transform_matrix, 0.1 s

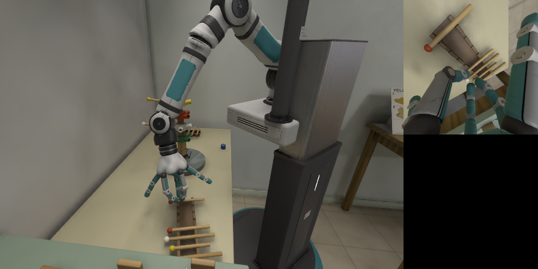R 49 518 119, -35 1 -94, -81 50 31, 17, tips 0 -16 146, 113 -37 129, 10 13 147, -10 13 147, -113 -36 129. Base. Camera -415 747 576, 75 -52 -41, -57 -82 0
matrix: -0.466 -0.811 -0.354 0.049 -0.869 0.496 0.008 0.518 0.169 0.311 -0.935 0.119; gripper: 0.017; thumb: 0.000 -0.016 0.146; index: 0.113 -0.037 0.129; middle: 0.010 0.013 0.147; ring: -0.010 0.013 0.147; little: -0.113 -0.036 0.129
base: 0.000 0.000 0.000

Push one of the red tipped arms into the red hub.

matrix: -0.434 -0.826 -0.360 0.014 -0.887 0.462 0.010 0.524 0.159 0.323 -0.933 0.094; middle: 0.010 0.014 0.147; little: -0.112 -0.037 0.129
